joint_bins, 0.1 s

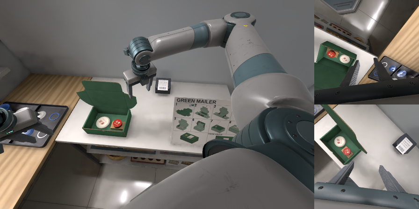R joints 91 49 -96 126 72 -82 -101, 553 -221 303, 26 0 -97, 0 -100 0, 88. L joints 88 49 -94 125 -109 83 -102, 558 218 297, 26 0 -97, 0 100 0, 50. Torso joints 827. Base. Head -33 52. Camera 118 -43 785, 52 -34 -78, -55 -84 0

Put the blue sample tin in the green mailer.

128 128 128 128 128 128 128 176 128 128 128 128 128 128 128 99 128 127 145 118 128 128
